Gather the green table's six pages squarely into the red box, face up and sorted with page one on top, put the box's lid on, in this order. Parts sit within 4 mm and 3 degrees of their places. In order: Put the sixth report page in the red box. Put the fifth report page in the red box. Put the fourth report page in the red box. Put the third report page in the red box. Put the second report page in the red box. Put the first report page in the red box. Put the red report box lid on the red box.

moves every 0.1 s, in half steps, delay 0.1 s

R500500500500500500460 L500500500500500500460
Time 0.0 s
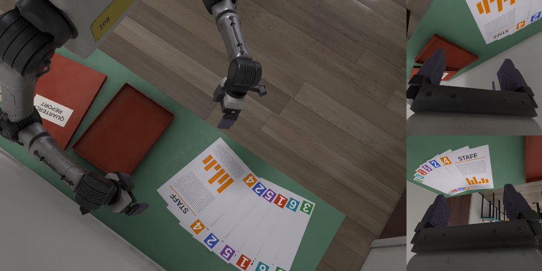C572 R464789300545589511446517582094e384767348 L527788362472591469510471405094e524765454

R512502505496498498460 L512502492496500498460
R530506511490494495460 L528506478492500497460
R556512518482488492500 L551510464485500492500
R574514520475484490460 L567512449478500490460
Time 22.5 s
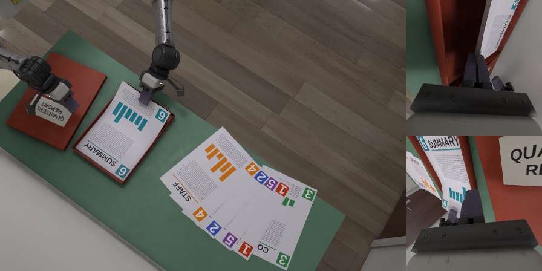C572 R406825379550579464435562545000e309789430 L463833389456565438463424447001e472790497

hold
L502500499499500498500
hold
hold
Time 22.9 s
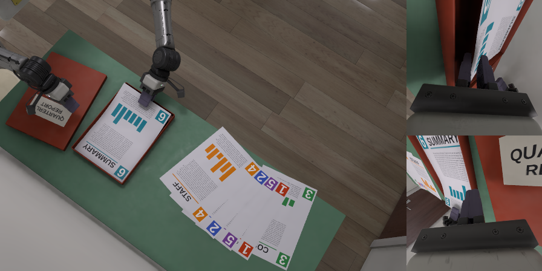C572 R406825379550579464435562545000e309789430 L463835389456564437463423448013e471791497

hold
hold
L502500499
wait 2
L502500499
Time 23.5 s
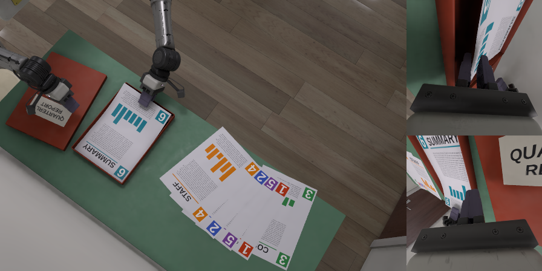C572 R406825379550579464435562545000e309789430 L464835389456564437463423448013e471791497

hold
hold
R514502495 L509486513
R529502491499498498500 L518470527500500500522
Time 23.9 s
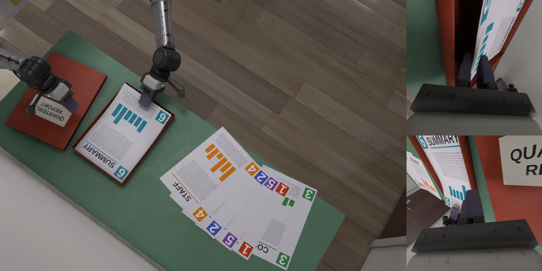C572 R406825379550579464435562545000e309789430 L464835389456564437463423448013e471791497

R552504486 L530460540
R563506484500496497500 L536456541
R571508481499496496500e562536470 L556462518501492502500
R571508478497496497500e563532466 L576472487501484502500
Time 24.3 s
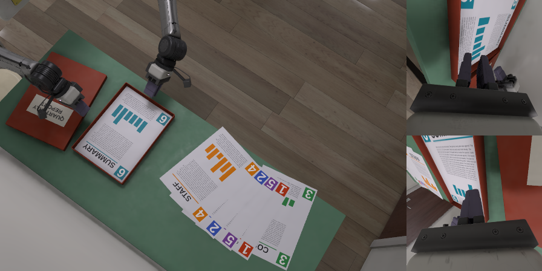C572 R417826376552578465435563543000e317795427 L470827396457564437463423447017e475788504

R574506475497496497500 L588488455503478500500
R574506475497496497500 L592498438502476499500
R574508478497496497500 L591504431502476499500
R572508479500496497500 L591506431502474499500
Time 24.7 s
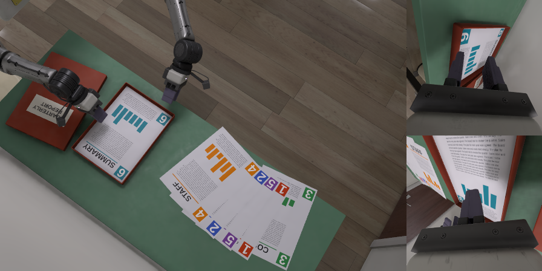C572 R432828371555576465435565540000e331801421 L488825387466565432472424442035e479785497

R571506481500496497500e562516464 L592506432503474497500
R567506479499496498500 L591506434503474497500
R554506482497496497500 L578504440502478499500
R540504489 L558504454502482499500
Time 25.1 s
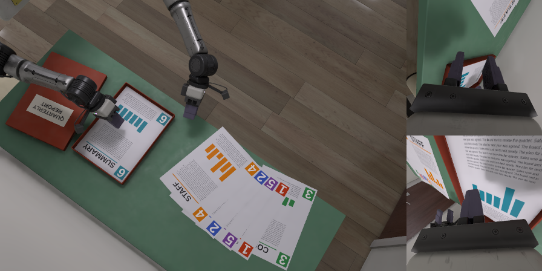C572 R446829367557575466435566538000e344804414 L506826373479566428482425436035e481781481

R519502497 L533502477
L512502492502496499500
hold
hold
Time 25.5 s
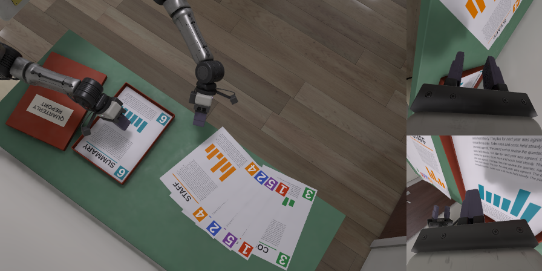C572 R450830366558574466436567537000e348805413 L512826368484567427486426435035e481778472

R499500498 B501500500
B506500499
R502500499 B514500497
B525500495
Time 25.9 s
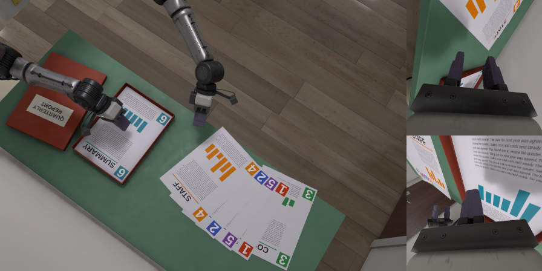C572 R450830365558574466436567538000e349805412 L513827368484567428486426435035e482778471

B536500493
B546500491
B554501489
B560501488
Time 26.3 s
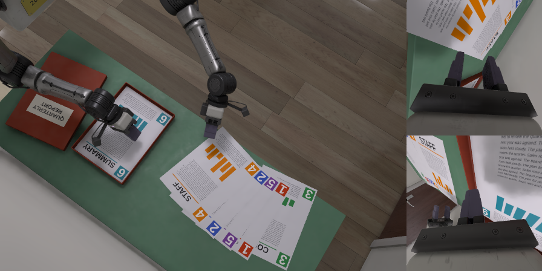C572 R461830354557574465437567539000e359805405 L524826356482567428484426435035e493778462

B566502487
B570503486
B572503485
B572503485
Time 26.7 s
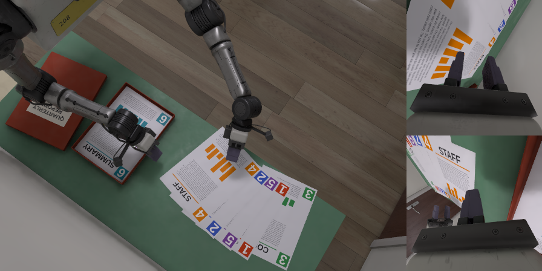C572 R481830336556574463438567541000e379805391 L543826335479567429482426436035e515778443

B570505485
B567506486
B562505488
B557505489
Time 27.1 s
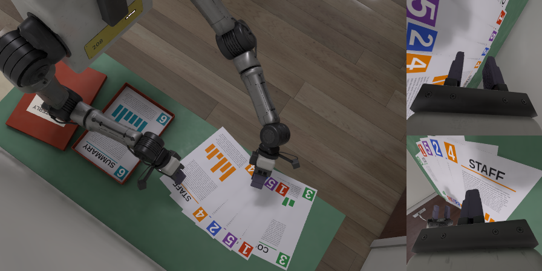C572 R502830315554574460440567544000e406805372 L564826311476567430479426437035e544778417

B549505490
B540505491
B531504494
B520503496
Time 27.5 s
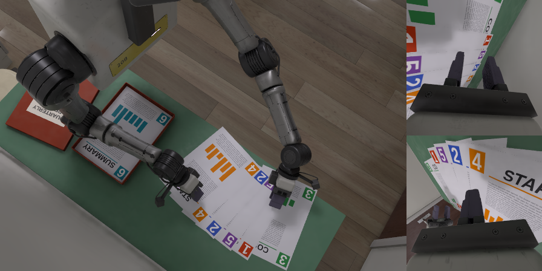C572 R514830304553574459441567545000e417805365 L575826298475567430477426437035e556778406

B510501498
hold
hold
hold
